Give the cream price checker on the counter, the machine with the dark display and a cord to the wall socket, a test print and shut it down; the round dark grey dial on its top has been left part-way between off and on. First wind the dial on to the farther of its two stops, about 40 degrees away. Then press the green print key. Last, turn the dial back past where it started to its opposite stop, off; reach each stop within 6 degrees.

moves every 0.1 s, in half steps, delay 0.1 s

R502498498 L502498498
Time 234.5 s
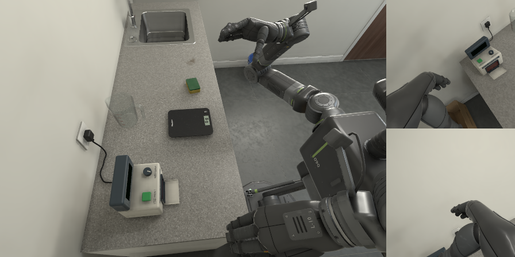C555 R536584380441523423421465550096t515488623i521606624m504606625r487607622l472604602e579653440 L535604264500600500599500510096t515512623i521394624m504394625r487393622l472396602e600592209

Rm500498500
Ri498500500m500481499r500489501l500498501
Ri496500500m500456485r500458494l502476507
Ri495500500m502445462r502437467l506446496
Rm502459456r503450448l507439468
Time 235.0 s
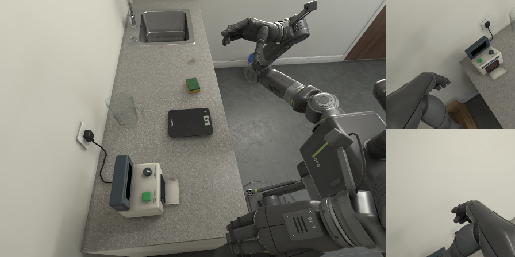C555 R536584380441523423421465550080t515488623i517606624m504561609r488562613l474576609e579653440 L535604264500600500599500510096t515512623i521394624m504394625r487393622l472396602e600592209

Ri498500500m502483469l505462455
Rl501489465
Rm500499494l500500486
Ri500499500m500500496r500500495l500501494
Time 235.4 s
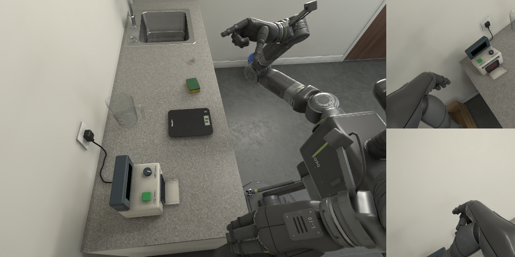C555 R536584380441523423421465550072t515488623i515605624m506544577r490540571l478538563e579653440 L535604264500600500599500510096t515512623i521394624m504394625r487393622l472396602e600592209

R495504493t500506501i500494501
R484512486501502496500t500511501i500489501
R463528471505504491500t500512501i500486501
R443546454506504487500t500513500i500486500 L500500498
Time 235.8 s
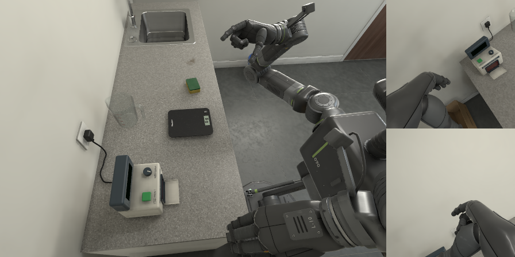C555 R533587378440525424421466551056t515498624i516594625m506544575r490540566l478539560e578653439 L535604264500600500599500510096t515512623i521394624m504394625r487393622l472396602e600592209

R429560440508506483500t500513500i500487500
R422566437507506481500t500513500i500488500e456510462
R422564437510506482500t500506500i500495500e451510455
R424566438510506482500t500504500i500496500
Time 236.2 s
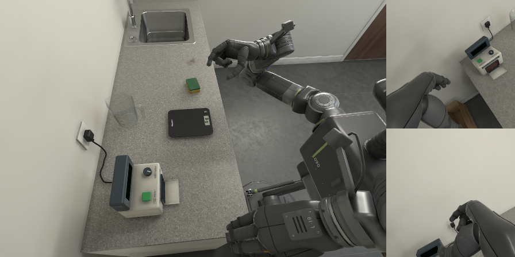C555 R518600367442536427419473552034t515512624i516579625m506544575r490540566l478539560e570655432 L535604264500600500599500510096t515512623i521394624m504394625r487393622l472396602e600592209

R424568438510508482500t500503500
R426566438507508481500
R426566438507508481500t500503500i500496500
R425568440508508483500t501513498i501486498m500500497r500501498l501501498
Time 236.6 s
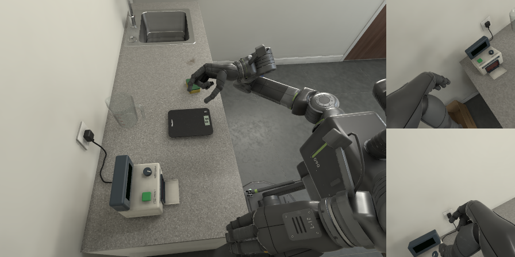C555 R503614355444548432418481554030t515515624i516577625m506544575r490540566l478539560e562657423 L535604264500600500599500510096t515512623i521394624m504394625r487393622l472396602e600592209

R427570442508506483500t500504500i500497500m500500499r500501500l500500499
R427572440508506483500t499498500i499505500
R431570441510508482500t499494501m500500502r500500501l500500501e464514434
R431572441510508482500m500500501
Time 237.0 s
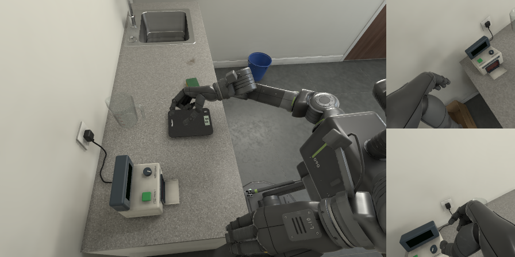C555 R488628344447558438419487557027t515518624i515576625m506544574r490541566l478539559e555659412 L535604264500600500599500510096t515512623i521394624m504394625r487393622l472396602e600592209

R431574441508508483500
R431574443508506483500
R435576445508506483500
R438580446508506483500e480490446
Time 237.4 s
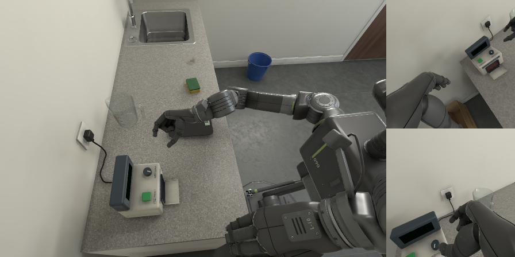C555 R474644332453568444420494560029t515516624i515577625m506544574r490540566l479539560e550661399 L535604264500600500599500510096t515512623i521394624m504394625r487393622l472396602e600592209

R446578451508508483500e483486452
R460566461506506487500e487480464
R474550475504504489500e490484475
R486532488
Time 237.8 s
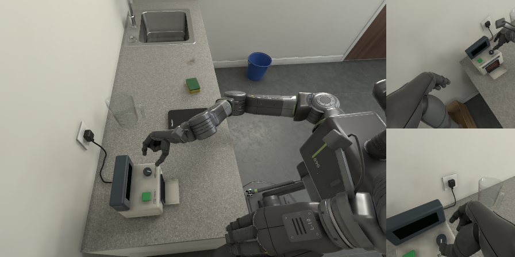C555 R466658324458575449422499563029t515516624i515577625m506544574r490540566l479539560e547657392 L535604264500600500599500510096t515512623i521394624m504394625r487393622l472396602e600592209

R493516495502502498500
hold
hold
hold
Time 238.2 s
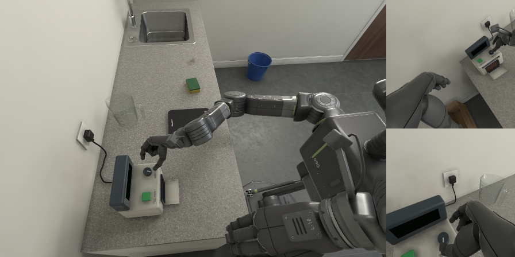C555 R464660323458576450423499563029t515516624i515577625m506544574r490540566l479539560e546657390 L535604264500600500599500510096t515512623i521394624m504394625r487393622l472396602e600592209

hold
R502498502
R504496501
R505496503
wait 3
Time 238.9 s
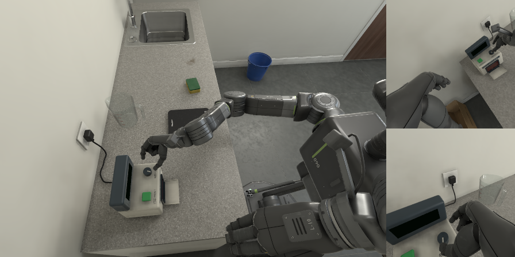C555 R465660324458576450423499563029t515516624i515577625m506544574r490540566l479539560e547657391 L535604264500600500599500510096t515512623i521394624m504394625r487393622l472396602e600592209

R497504496
R495512491
R492526487498500498500
R490534485e499504492
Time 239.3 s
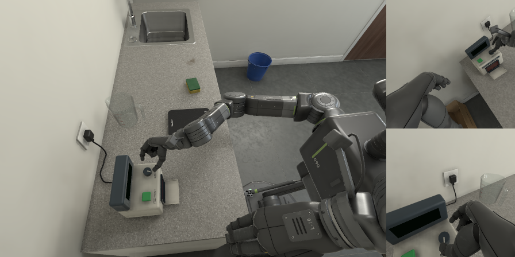C555 R464663322458576449423500563029t515516624i515577625m506544574r490540566l479539560e546658389 L535604264500600500599500510096t515512623i521394624m504394625r487393622l472396602e600592209

R490536487e500498498
R493530491e500498500
R497522496
R502516500
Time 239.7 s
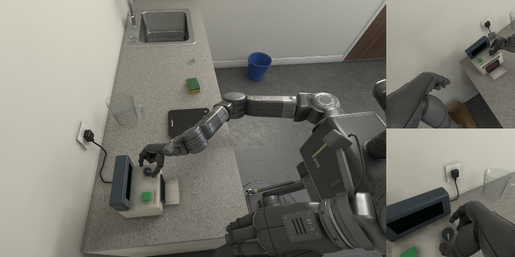C555 R462670320459575449423501564029t515516624i515577625m506544574r490540566l479539560e546658389 L535604264500600500599500510096t515512623i521394624m504394625r487393622l472396602e600592209

hold
R502500502
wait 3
Rt500507500i500495500
Rt500513500i500490500
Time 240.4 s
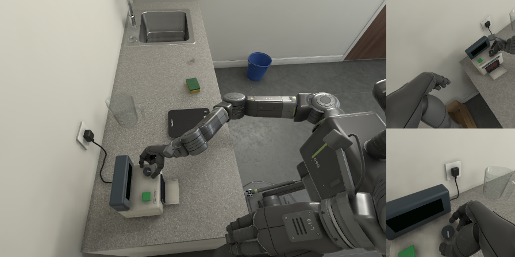C555 R462671320459575449423501563029t515517625i515577625m506544574r490540566l479539560e546659389 L535604264500600500599500510096t515512623i521394624m504394625r487393622l472396602e600592209

Ri500489501
Rt500505500i500494501
Rt500499500i500495500
Rt501505498i501495498r500500499
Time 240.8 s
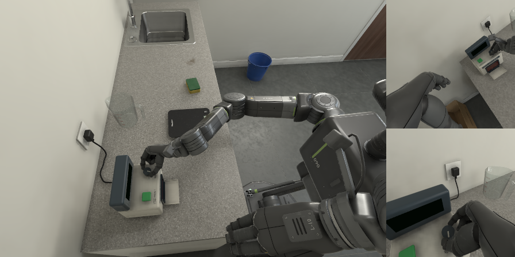C555 R462671320459575449423501564015t515525625i515568626m506544574r490540566l479539560e546659389 L535604264500600500599500510096t515512623i521394624m504394625r487393622l472396602e600592209

Rt501511497i501490497m500500497r500500497l500500498
Rt502517496i502487496
R502496502500504500500m500500497r500500497l501500497
R504496501500512500500t501515496i502487496m500500497r500500497e497490490
R504498499500522500500m500500497l501501498e493480483
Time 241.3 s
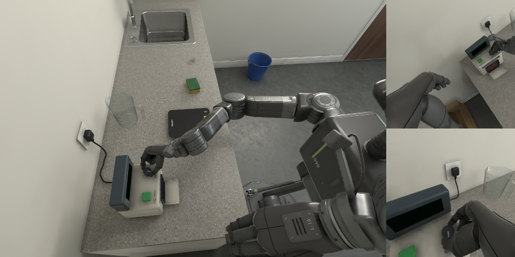C555 R462671320458575450424501565013t515527624i516567625m506544571r490540563l479539557e546658388 L535604264500600500599500510096t515512623i521394624m504394625r487393622l472396602e600592209

R504498499500530500500m500500497r500500497l500500498e490472473
R506498497500538500500e491468463
R504498497500540500500m500500497r500500497l500500498e489464455
R504496497500542500500e490460447
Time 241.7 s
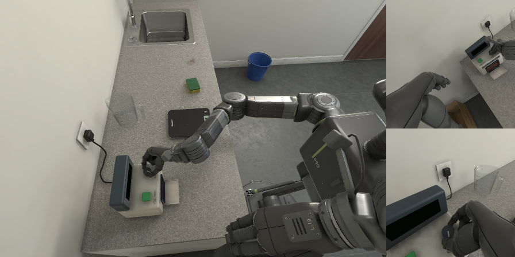C555 R462671320448575459439501579013t514528624i516567625m506544568r491540560l479540555e544653382 L535604264500600500599500510096t515512623i521394624m504394625r487393622l472396602e600592209

R504498497500540500500t502514496m500500497r500501497l500501498e492464443
R504498497500540500500e495464440
R504498497500540500500m500501498l500501498e499466436
R504498497502540500500m500501498r499501499e502468431
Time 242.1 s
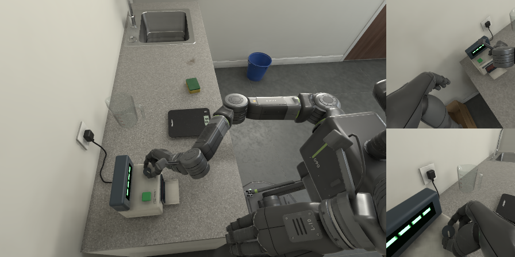C555 R462671319439575475462501593013t514528624i516567625m506544564r491541557l479541552e543646371 L535604264500600500599500510096t515512623i521394624m504394625r487393622l472396602e600592209

R504498497502540500500e505470424
R504498497500534500500
R504496499500524500500t502514497r500502499l500501500e507482450
R504496501500514500500
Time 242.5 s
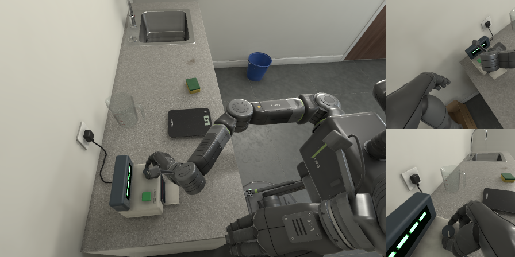C555 R462671319435575490486501599013t514528624i516567625m506545563r490542556l478541551e545641359 L535604264500600500599500510096t515512623i521394624m504394625r487393622l472396602e600592209

hold
hold
hold
R503496504t502507498i501493498
Rt500500499i500500501e502490498
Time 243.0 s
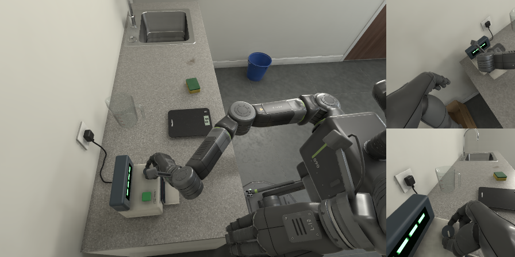C555 R462671319435575493490501600013t514528624i516567625m506545563r490543556l478542551e545640358 L535604264500600500599500510096t515512623i521394624m504394625r487393622l472396602e600592209

R503494504t500499500i500501500
R502490502t500499500i500501500
R502484500500496500500t500499500i500502499e503484506
R503474495500490500500t500498500i500503500
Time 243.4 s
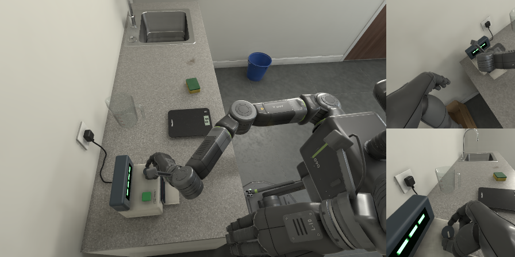C555 R462670319435576493490500600016t514526624i516569625m506545563r490543556l478542551e545638358 L535604264500600500599500510096t515512623i521394624m504394625r487393622l472396602e600592209

R507460481500482500500t501491500i500509500m500499504r500498504l501498502
R512450460500476500500t501491500i499507500m500499506l500499503
R516454441500472500500m500500506r500498507l501498505
R518472431500470500500m500500506r500500504l500499503
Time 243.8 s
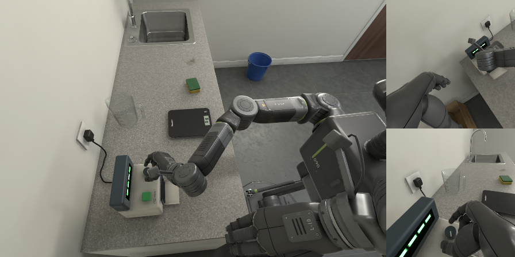C555 R463662313436575485478500598027t514518624i515577625m506544567r490541559l478541554e545633358 L535604264500600500599500510096t515512623i521394624m504394625r487393622l472396602e600592209

R518490427500470500500m500500506r500500504
R518504427498470500500r500500502l500500502
R517520435498470500500r500500502
R515532447498474500500r500500502
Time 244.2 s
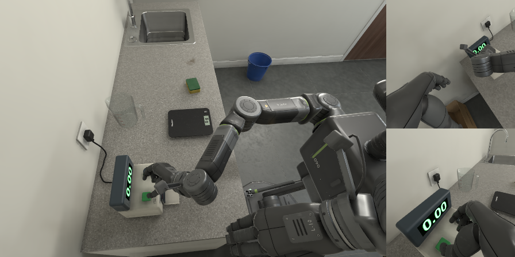C555 R467661298441576473459501591029t514516624i515577625m506544574r490541564l478540557e546633355 L535604264500600500599500510096t515512623i521394624m504394625r487393622l472396602e600592209

R509538466500478500500l500500502
R505536481500482500500r500499501
R503528495500488500500r500499501
R504518499l501499501
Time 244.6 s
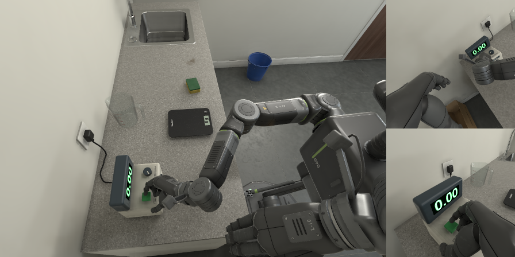C555 R468669291445576465446501584029t514516624i515578625m506544574r490541566l478540559e545636356 L535604264500600500599500510096t515512623i521394624m504394625r487393622l472396602e600592209

R503506504498496500500
R502504502500498500500
hold
hold
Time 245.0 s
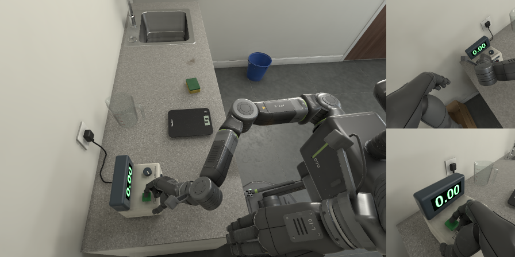C555 R468670291445575463444500583029t514516624i515577625m506544574r490540566l479539560e545637357 L535604264500600500599500510096t515512623i521394624m504394625r487393622l472396602e600592209

R501492504498504498500
R499478510498508498500i499500501
R496460527498516500500
R493452548500520500500
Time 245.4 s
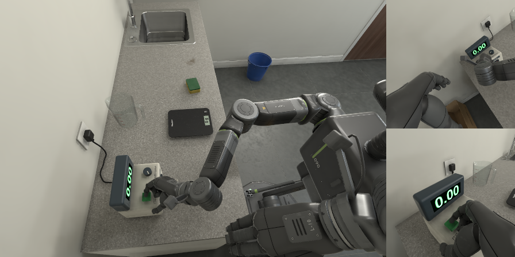C555 R468667292444575465447501585029t514516624i515578626m506544574r490540566l479539560e545635357 L535604264500600500599500510096t515512623i521394624m504394625r487393622l472396602e600592209

R489456564500522500500
R486468573500524500500
R487488577500524500500
R487502575500524500500
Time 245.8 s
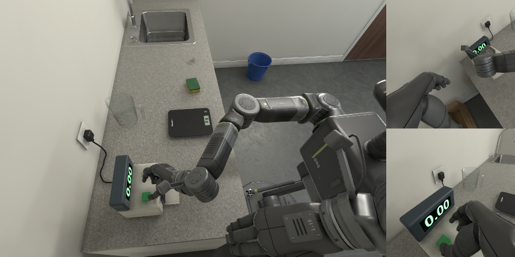C555 R465660305440575474461501592029t514516624i515578626m506544574r490540566l479539560e545632361 L535604264500600500599500510096t515512623i521394624m504394625r487393622l472396602e600592209

R488518568500522500500e493518519
R488532558500522500500
R494540541500520500500
R498536525500516500500
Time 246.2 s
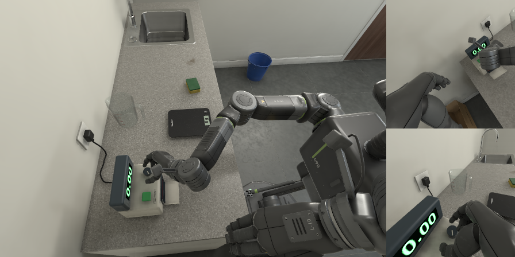C555 R462665317437575483475501597029t514516624i515578626m506544574r490540566l479539560e544635364 L535604264500600500599500510096t515512623i521394624m504394625r487393622l472396602e600592209

R501528510500510500500
R501518504500506500500
R502508502
hold
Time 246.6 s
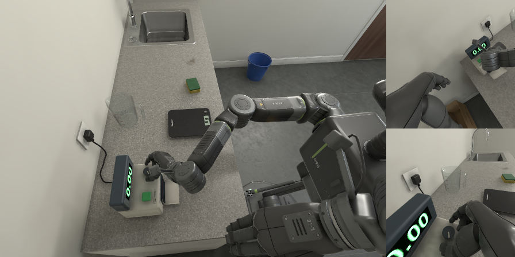C555 R462670319436576487482501598029t514516624i515578626m506544574r490540566l479539560e544638363 L535604264500600500599500510096t515512623i521394624m504394625r487393622l472396602e600592209

hold
hold
Rt501505500i501492499
Rt501511500i501487499
Rt500511500i500493499
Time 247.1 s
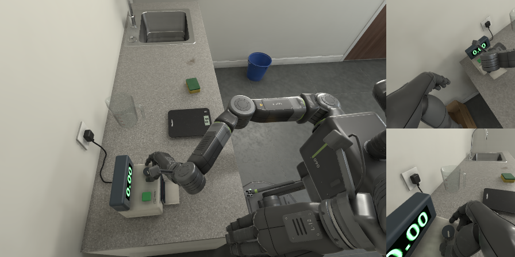C555 R462671319436576487482501598025t515519624i515573626m506544574r490540566l479539560e544638363 L535604264500600500599500510096t515512623i521394624m504394625r487393622l472396602e600592209

Rt500509500i500495500
Rt500502500i500501500
Ri500497500
Rt501505498i501491498m500500498r500500498l500501498
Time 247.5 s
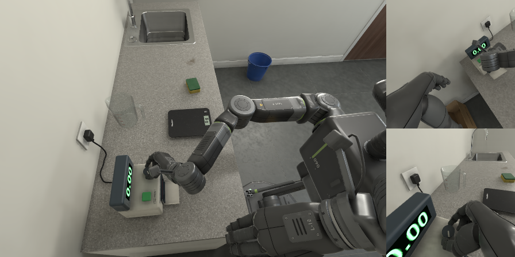C555 R462671319436576487482501598015t515527624i515569626m506544574r490540566l479539560e544638363 L535604264500600500599500510096t515512623i521394624m504394625r487393622l472396602e600592209

Rt501511497i502485496m500500497r500500497l501500497
R503498504500496500500t501511497m500500497r500500497l501500497
R503498504500490500500t501513497i502486496m500500497r500500497l501500497
R501496504500480500500m500500497r500500497
R501496506500470500500m500500497r500500497l500500498
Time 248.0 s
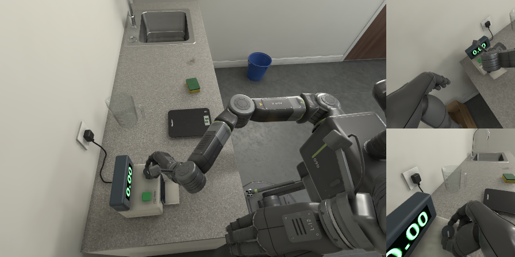C555 R462671319436576485478500597013t516527624i516567625m506544570r490540562l479539556e544638366 L535604264500600500599500510096t515512623i521394624m504394625r487393622l472396602e600592209

R501496506500462500500m500500497r500500497l500500498
R501498506498462502500
R499496506498462500500m500500497r500501497l500501498
R499496506500462500500
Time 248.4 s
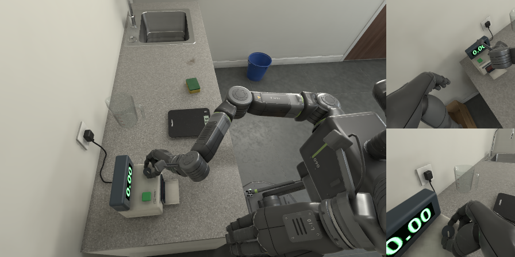C555 R462671319441575470455501589013t516527624i516567625m506544566r491540559l479539554e544638379 L535604264500600500599500510096t515512623i521394624m504394625r487393622l472396602e600592209

R499496506500460500500m500500497l500501498
R499496506500460502500m500501498r499501499
R499496506498462500500
R499498506500462500500
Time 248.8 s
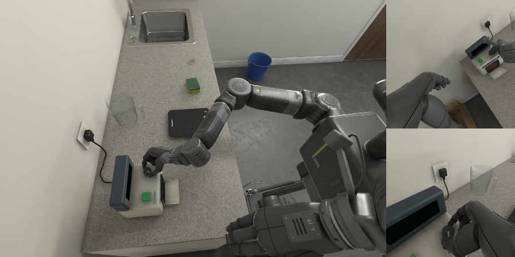C555 R462671320451575456433500575013t515527624i515567625m506545563r490541557l479541552e545638389 L535604264500600500599500510096t515512623i521394624m504394625r487393622l472396602e600592209

R499498506500462500500r500501499l500501499
R499498504500462500500
R499498504498462500500
R497498505498460500500
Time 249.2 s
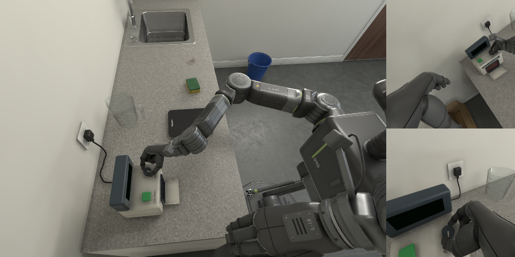C555 R462671320464576445417501555014t516527624i515567625m506545563r490542556l478542551e547640397 L535604264500600500599500510096t515512623i521394624m504394625r487393622l472396602e600592209

R497496505500462500500
R499496504500462500500
R498496502500468500500
R498496502498478502500
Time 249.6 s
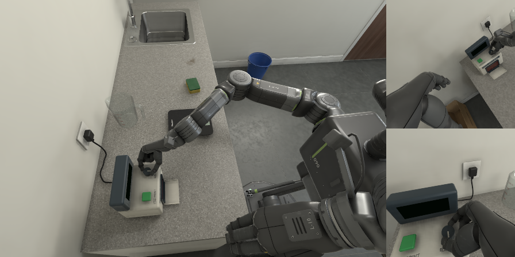C555 R461671320480576438405501532014t516527624i516567625m506545563r490542556l478542551e548641401 L535604264500600500599500510096t515512623i521394624m504394625r487393622l472396602e600592209

R500496502498488502500
hold
hold
hold
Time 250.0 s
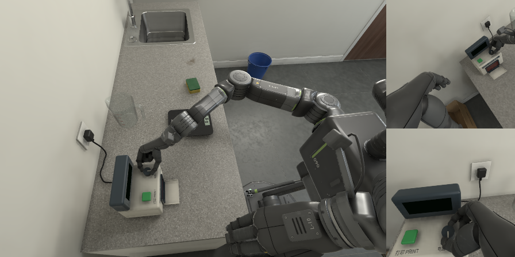C555 R461671320484575436403500525014t516527624i515566625m506545563r490542556l478542551e549641401 L535604264500600500599500510096t515512623i521394624m504394625r487393622l472396602e600592209

Rt500507499i501494499
R502494502t500501500i500500501
R502492502t500499500i500501500
R502490502t500499500i500501500
R504482501502504500500t500498499i500502499
R508470503502510500500t500498500i500503500
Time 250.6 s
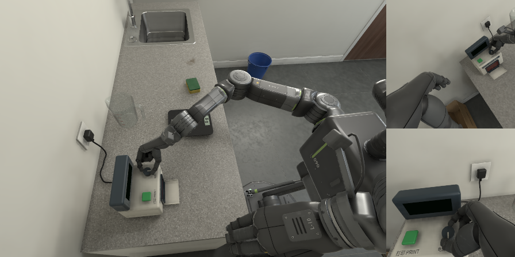C555 R461669320484575436403500525017t516525625i515568625m506545563r490542556l478542551e549641401 L535604264500600500599500510096t515512623i521394624m504394625r487393622l472396602e600592209

R525446504500522500500t500491500i500509500m500499504r500499504l500499503
R544426510500532500500t500486500i500514500m500500506
R563418515500538500500t499488500i500512500m500500506r500499507l501498506
R578422519500540500500m500500506l500499504
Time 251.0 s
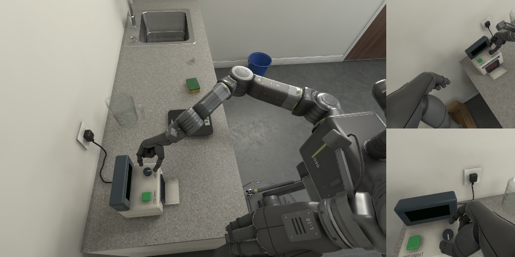C555 R466659322474575440408500540033t516514624i515580625m506544568r490541560l478541553e550633404 L535604264500600500599500510096t515512623i521394624m504394625r487393622l472396602e600592209

R586430524500542498500t499497500m500499505r500500504l500500503
R589438525500542498500m500499504r500500502l500500502
R588446524502540498500r500500502
R582456520502534500500
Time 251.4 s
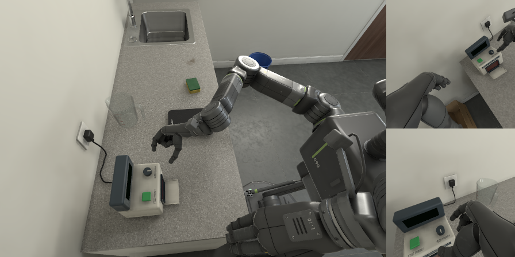C555 R482646327458575449423501564039t515509624i515584625m506543574r490541565l478540558e553624406 L535604264500600500599500510096t515512623i521394624m504394625r487393622l472396602e600592209

R563468515502526500500l501500501
R542478510500518498500
R521490505500508498500
R510496503
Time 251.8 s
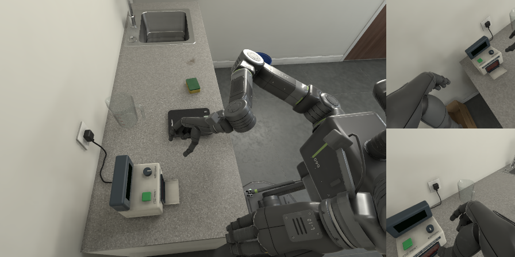C555 R492640330450575456435501576039t515509624i515584625m506543574r490541566l479540559e554620405 L535604264500600500599500510096t515512623i521394624m504394625r487393622l472396602e600592209

hold
hold
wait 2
R502498500
hold
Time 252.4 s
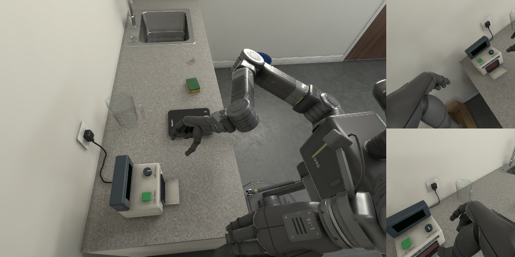C555 R493640330450575457435501576039t515509624i515584625m506543574r490541566l479540559e554620405 L535604264500600500599500510096t515512623i521394624m504394625r487393622l472396602e600592209

R502498498
hold
hold
R502498502
hold
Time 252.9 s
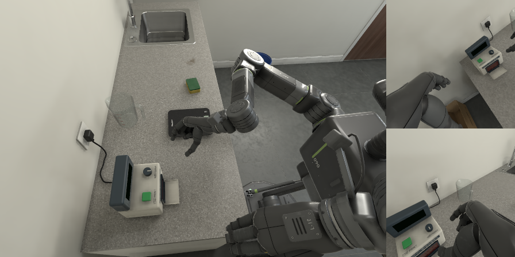C555 R493640329450575457435501576039t515509624i515584625m506543574r490541566l479540559e554620405 L535604264500600500599500510096t515512623i521394624m504394625r487393622l472396602e600592209

hold
hold
hold
hold
